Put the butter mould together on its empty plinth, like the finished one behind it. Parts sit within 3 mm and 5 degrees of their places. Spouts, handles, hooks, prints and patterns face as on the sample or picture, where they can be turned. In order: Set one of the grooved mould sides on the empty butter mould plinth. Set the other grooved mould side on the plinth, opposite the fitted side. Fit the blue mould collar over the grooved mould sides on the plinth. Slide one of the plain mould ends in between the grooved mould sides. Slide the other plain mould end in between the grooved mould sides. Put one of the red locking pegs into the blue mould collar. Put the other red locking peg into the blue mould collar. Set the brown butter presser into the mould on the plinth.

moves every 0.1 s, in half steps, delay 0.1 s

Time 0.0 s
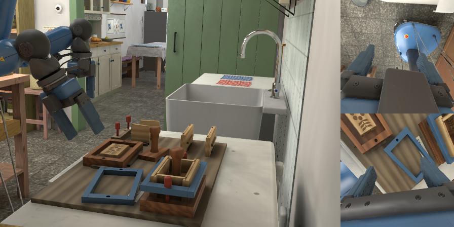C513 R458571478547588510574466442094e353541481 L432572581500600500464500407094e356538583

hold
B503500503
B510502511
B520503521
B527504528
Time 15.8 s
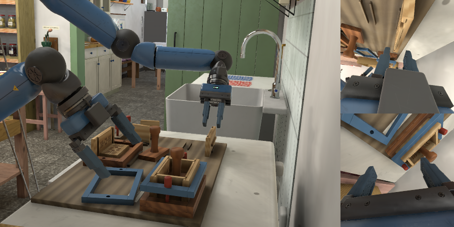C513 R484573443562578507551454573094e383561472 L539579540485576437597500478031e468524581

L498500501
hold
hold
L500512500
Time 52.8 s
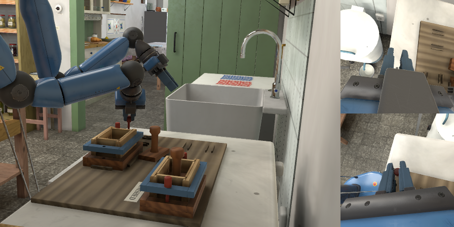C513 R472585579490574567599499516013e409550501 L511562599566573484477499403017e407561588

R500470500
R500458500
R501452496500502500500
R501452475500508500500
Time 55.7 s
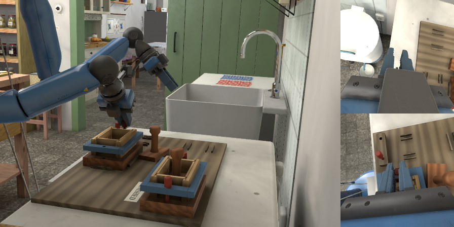C513 R474580539517574565597498477013e390559484 L511562599566573484477499403017e407561588

R500514500
R500516500
R500516500
hold
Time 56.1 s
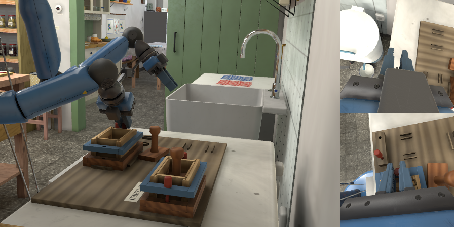C513 R474581539517573566597497477013e389559484 L510562599566573484477499403017e407561588

R500514500
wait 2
R500516500
R500518500
R500520500
R500522500
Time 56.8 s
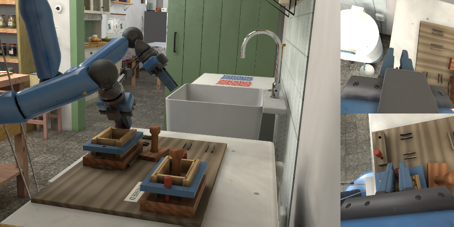C513 R474581539517573566597497477013e389559484 L510562599566573484477499403017e407561588

hold
hold
hold
R500508500500500500500
R500500500
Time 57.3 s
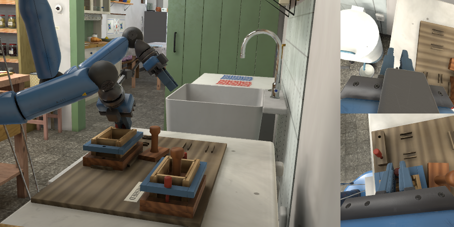C513 R474582539517573566597497477013e389560484 L510562599566573484477499403017e407561588

R500498500
R500498500500500500510 L502500499
R500498500500500500509
hold
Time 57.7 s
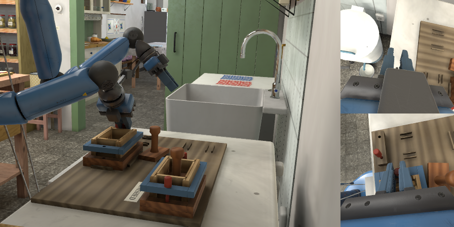C513 R474582539517573566597498477013e389560484 L511562599566573484477499403017e407561588

hold
R500498500
R500488500
R498474501
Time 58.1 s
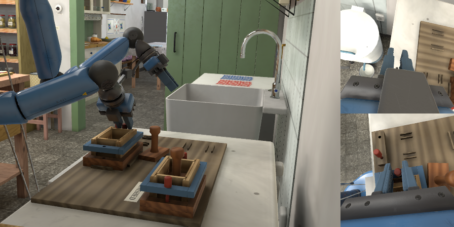C513 R474581539517573566597498477022e389560484 L511562599566573484477499403017e407561588

R496464507
R492460517500500500509
R482472540501500502500
R473488559499500504500
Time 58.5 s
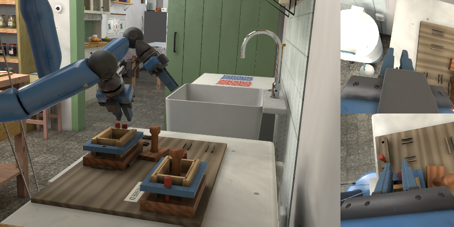C513 R473574542517573566597498477022e391559485 L511562599566573484477499403017e407561588

R472506562
R477518552501500502500
R484524533501500502500
R492520515
